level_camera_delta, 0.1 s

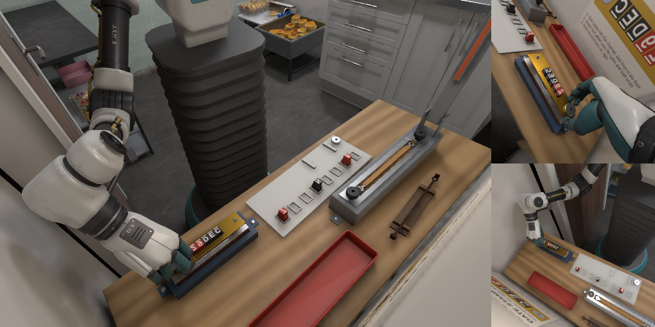R -174 474 205, 0 100 0, 93 0 -36, 31, tips 15 24 124, 24 70 126, 6 70 125, -10 40 66, -22 39 60. Base. Camera 551, -6 73 68, 100 8 0

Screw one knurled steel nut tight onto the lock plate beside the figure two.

R501500500500500500489t500505500i500494500m500495500r500500500l500500499 B500500500
